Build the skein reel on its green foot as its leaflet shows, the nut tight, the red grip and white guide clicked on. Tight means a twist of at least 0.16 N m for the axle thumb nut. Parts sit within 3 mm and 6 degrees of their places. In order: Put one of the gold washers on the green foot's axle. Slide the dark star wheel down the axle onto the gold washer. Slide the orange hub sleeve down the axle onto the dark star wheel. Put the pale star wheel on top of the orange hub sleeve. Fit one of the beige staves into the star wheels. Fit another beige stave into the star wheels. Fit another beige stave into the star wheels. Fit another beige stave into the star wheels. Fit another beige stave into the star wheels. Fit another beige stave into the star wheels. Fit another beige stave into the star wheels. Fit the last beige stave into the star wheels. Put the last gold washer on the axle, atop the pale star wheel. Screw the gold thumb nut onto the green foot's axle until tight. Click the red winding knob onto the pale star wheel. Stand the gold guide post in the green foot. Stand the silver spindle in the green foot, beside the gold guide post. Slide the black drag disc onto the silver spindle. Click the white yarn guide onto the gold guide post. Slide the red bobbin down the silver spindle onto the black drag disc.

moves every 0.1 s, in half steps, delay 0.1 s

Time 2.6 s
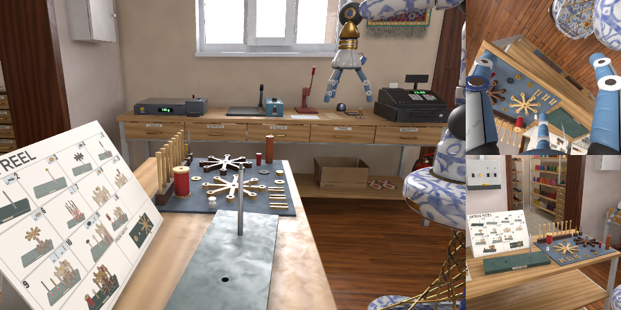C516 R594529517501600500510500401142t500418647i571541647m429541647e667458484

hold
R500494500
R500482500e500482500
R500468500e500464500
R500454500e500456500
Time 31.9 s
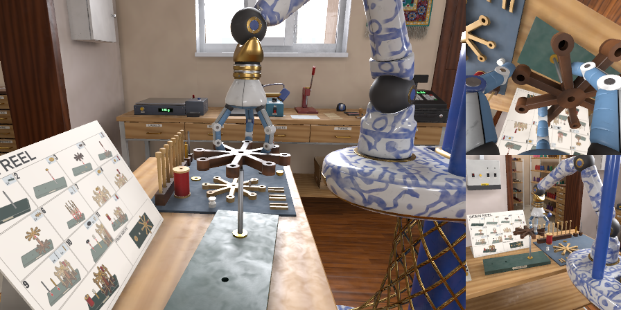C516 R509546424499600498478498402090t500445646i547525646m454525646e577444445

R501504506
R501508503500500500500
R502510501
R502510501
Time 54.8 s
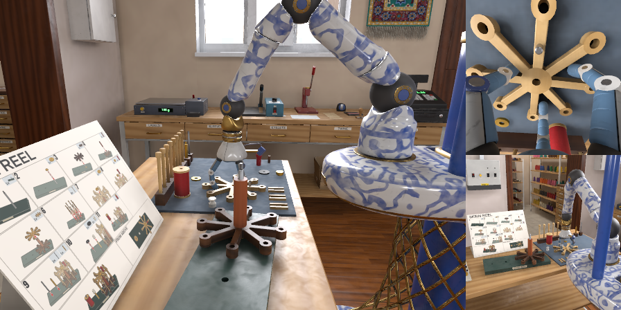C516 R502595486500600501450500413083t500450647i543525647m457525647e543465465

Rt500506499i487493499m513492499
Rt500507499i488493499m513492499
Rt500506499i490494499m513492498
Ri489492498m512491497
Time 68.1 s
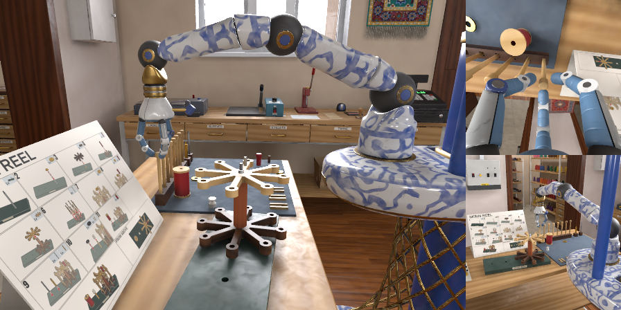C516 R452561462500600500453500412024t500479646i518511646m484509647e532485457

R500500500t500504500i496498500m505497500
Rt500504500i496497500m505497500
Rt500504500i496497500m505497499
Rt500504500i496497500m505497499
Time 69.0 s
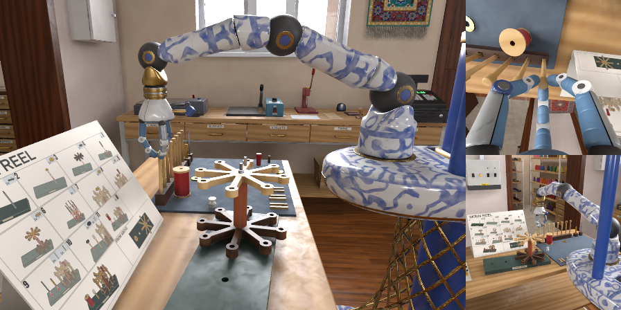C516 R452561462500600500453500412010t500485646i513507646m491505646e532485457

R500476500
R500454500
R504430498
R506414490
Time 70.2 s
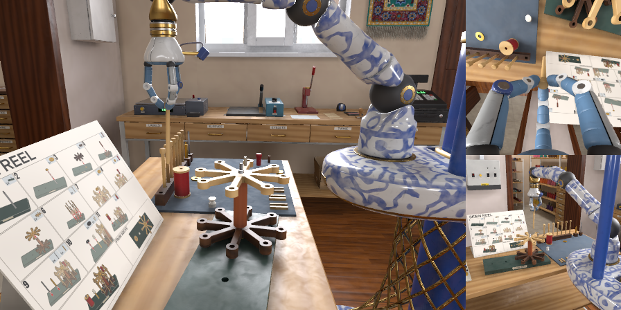C516 R463523441499600500452500412010t500485646i513507646m491505646e544468448

R547464421
R550486416501502498500
R550498411
R550500411
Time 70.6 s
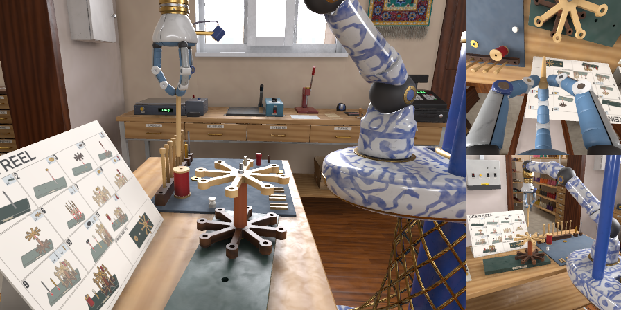C516 R473515424500600501451500413010t500485646i513507646m491505646e552462441

R551502414498500499500
R548504419
R537512436
R524516458
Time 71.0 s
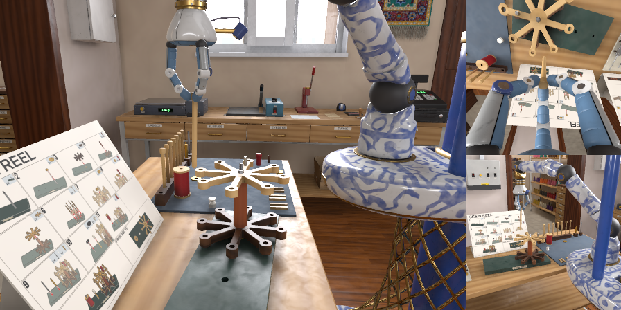C516 R484516405500600501451500413010t500485646i513507646m491505646e559459434

R510510480
R503504495
hold
hold
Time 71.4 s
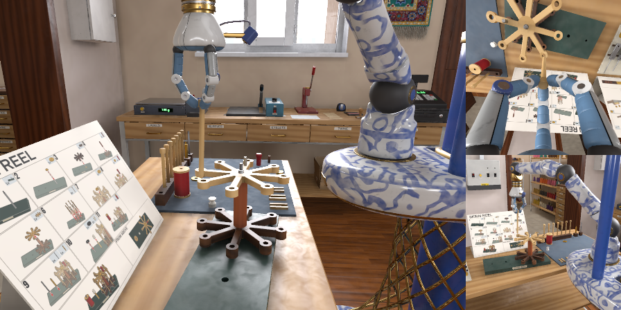C516 R487518400500600500451500413010t500485646i513507646m491505646e561459432

hold
R503502502
R508504503
R508506503t500509495i490493494m510494494
R503510502
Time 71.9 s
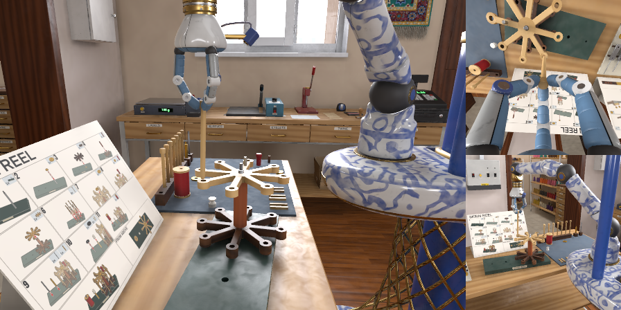C516 R488519400500600500451500413010t500485646i513507646m491505646e562458432

R500510500
R500510500
R500510500
R500510500
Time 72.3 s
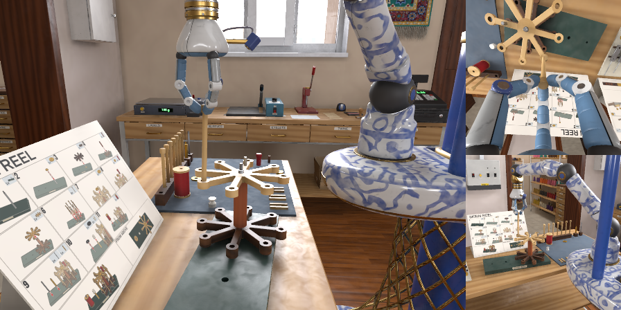C516 R488520400500600500451500413010t500485646i513507646m491505646e563458432

R500506500
R500502500
hold
hold
R497518501501502498500
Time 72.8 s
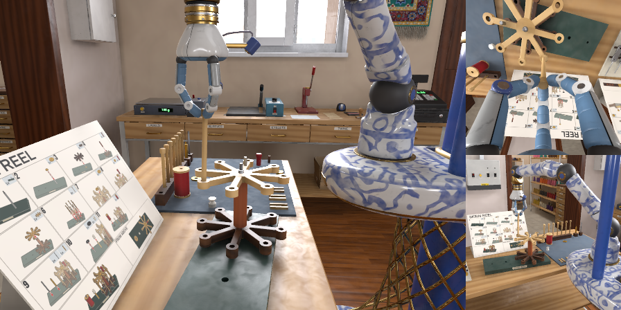C516 R488522400500600500451500413010t500485646i513507646m491505646e562458432

R496538500500500496500
R494560499501500494500e486520484
R496574500
R498580499502500497500
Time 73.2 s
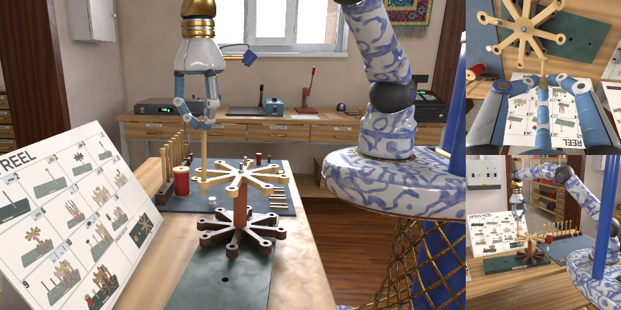C516 R487530400503600501451502413010t500485646i513507646m491505646e560460430

R500574500
R497560501
R500544500
R502524501
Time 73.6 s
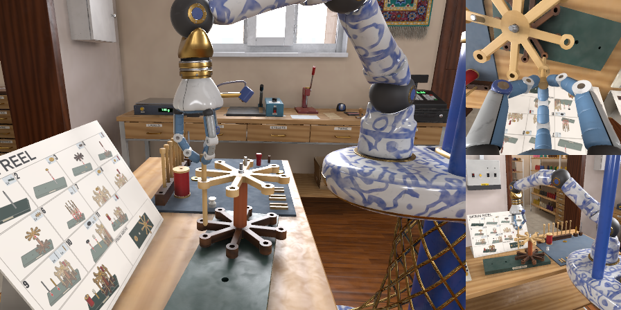C516 R487546400505600502451504413010t500485646i513507646m491505646e557464427

hold
hold
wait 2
R500502500
R498508499499500497500
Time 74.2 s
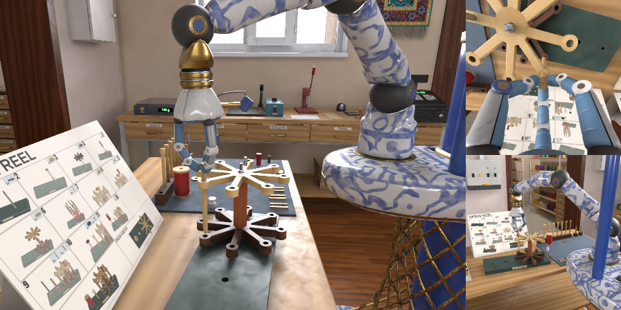C516 R487549400504600502451504413010t500485646i513507646m491505646e557465427

R498510499
R500510500
R503508499
R501510498
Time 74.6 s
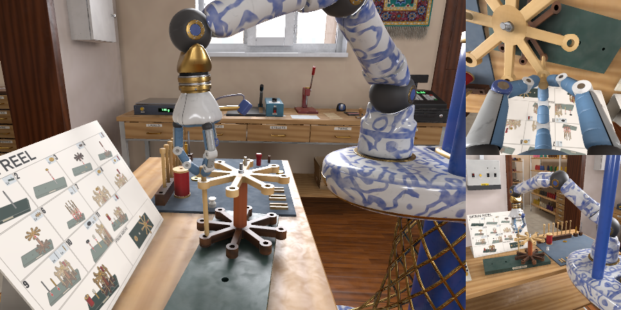C516 R487551399506600502451504413010t500485646i513507646m491505646e556466427

R500512500
R500500500
hold
hold
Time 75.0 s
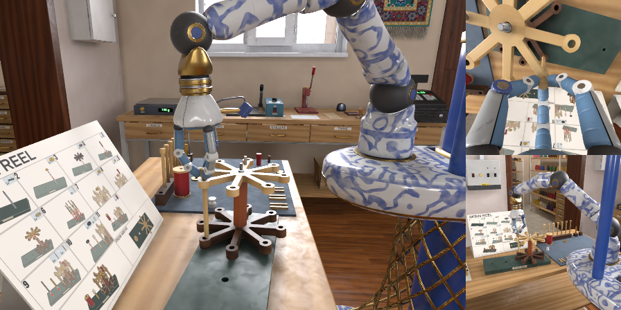C516 R487552399506600501451504413010t500486645i513507646m491505646e556466427

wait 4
R499502502
R499504502
R499508502499500502500
R499510502i490492494m510495495
R500500500501500498500
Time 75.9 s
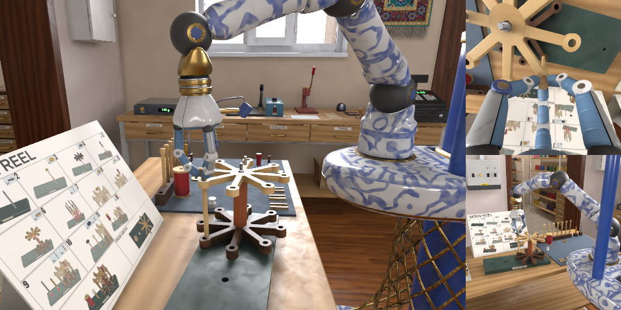C516 R487552399505600501451503413010t500486645i513507646m491505646e556466427

R501498498501500498500
hold
R502500501
hold
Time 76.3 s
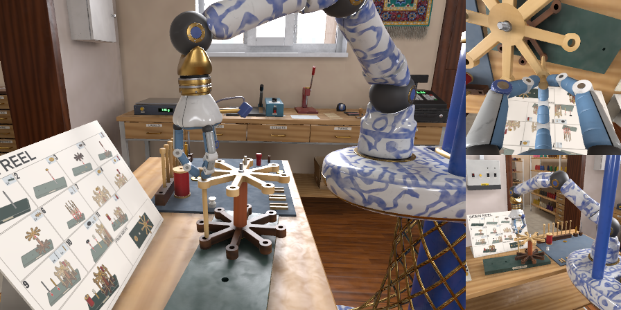C516 R487552399505600501451504413010t500485645i513507646m491505646e556466427

hold
R500490500
R500482500
R500486500
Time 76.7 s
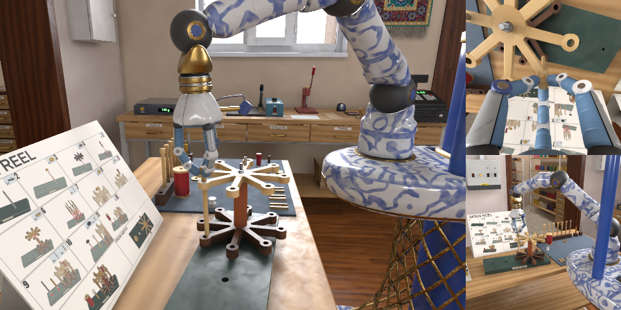C516 R487551399505600501451504413010t500485645i513507646m491505646e556466427

hold
hold
hold
R502502501499502502500
